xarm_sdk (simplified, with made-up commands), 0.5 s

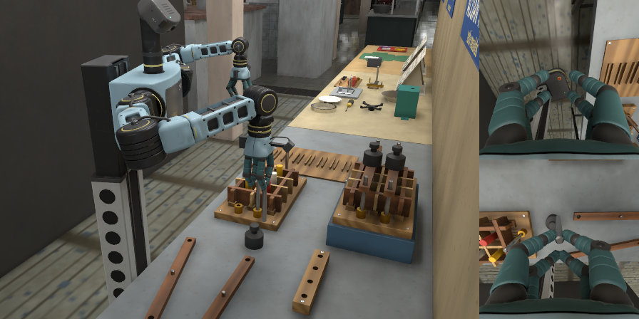R 420 -319 203, 1 -2 -100, -28 -96 2, 5, tips 19 -10 130, 19 11 130, -19 5 130, -19 -4 130. L 272 497 217, 0 1 -100, 94 -35 0, 28, tips 18 22 131, 19 -22 131, -19 -22 131, -19 21 131. Base. Camera 488 -1312 693, -11 91 -39, 99 12 0
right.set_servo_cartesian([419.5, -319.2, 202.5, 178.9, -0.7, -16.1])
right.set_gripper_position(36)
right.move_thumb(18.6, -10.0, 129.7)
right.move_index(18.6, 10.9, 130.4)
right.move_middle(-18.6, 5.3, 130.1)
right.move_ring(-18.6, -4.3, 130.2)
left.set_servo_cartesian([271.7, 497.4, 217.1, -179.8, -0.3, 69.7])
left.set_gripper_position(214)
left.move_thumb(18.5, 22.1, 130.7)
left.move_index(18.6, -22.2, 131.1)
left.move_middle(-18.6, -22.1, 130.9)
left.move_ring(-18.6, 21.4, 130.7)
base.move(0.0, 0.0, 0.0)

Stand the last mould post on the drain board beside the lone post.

right.set_servo_cartesian([349.4, -190.2, 199.1, 178.6, 0.3, -16.0])
right.set_gripper_position(0)
right.move_thumb(18.6, 11.4, 117.2)
right.move_index(18.6, -22.6, 107.6)
right.move_middle(-18.6, -26.8, 105.7)
right.move_ring(-18.6, 28.0, 105.6)
left.set_servo_cartesian([271.8, 497.6, 217.0, -179.9, -0.2, 69.7])
left.move_thumb(18.5, 22.5, 130.7)
left.move_index(18.6, -21.9, 131.0)
left.move_middle(-18.6, -21.9, 130.8)
left.move_ring(-18.6, 21.6, 130.9)
